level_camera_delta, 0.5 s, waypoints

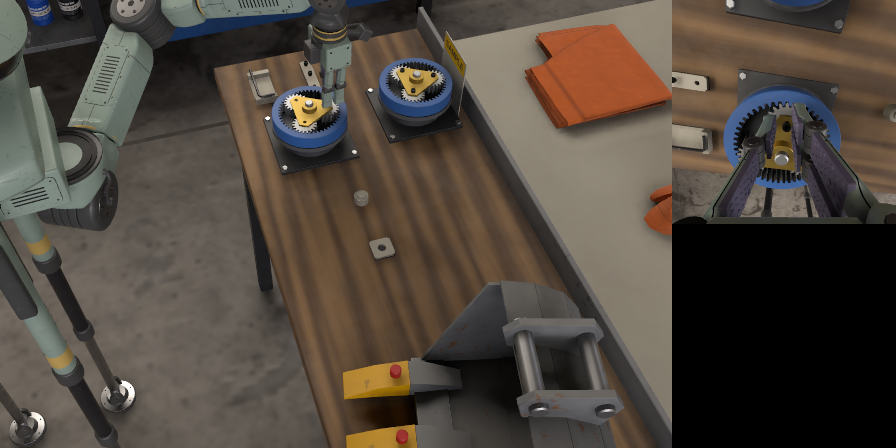R -15 1069 1168, -1 100 0, 43 0 -90, 16. Base. Camera 1181, 0 79 62, 100 0 0

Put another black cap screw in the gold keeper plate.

R483482566499579499500 B500500500
